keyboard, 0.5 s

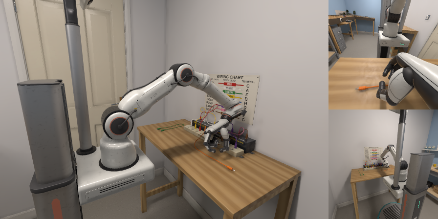R 287 422 756, 3 89 -46, -99 -3 -11, 7, tips 25 46 154, 26 88 156, 9 62 106, -14 57 94, -30 55 84. Base. Camera 472, 0 24 97, 100 -1 0

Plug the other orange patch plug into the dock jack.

> d22 f24 s34 k5 q3 l1 x1
